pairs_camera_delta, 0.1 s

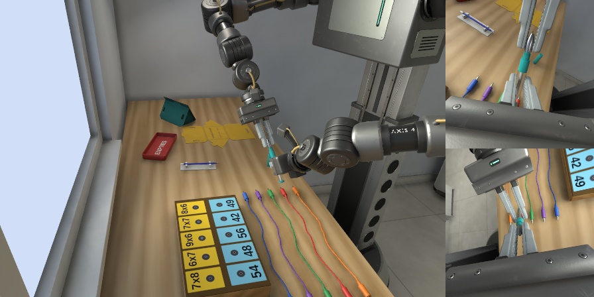R 134 -19 913, 32 95 -5, -93 31 -18, 10. L 157 44 905, -29 14 95, 90 -29 32, 13. Base. Camera 1323, 3 -88 -48

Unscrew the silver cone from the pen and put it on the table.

R: position x=+0 y=-1 z=+1 rotation rx=-8.2 ry=-25.3 rz=+1.3 grip=-10 | L: position x=+0 y=+0 z=+0 rotation rx=+0.0 ry=+0.0 rz=+0.1 grip=-13 | base forward=+0 left=+0 turn_left=+0.0
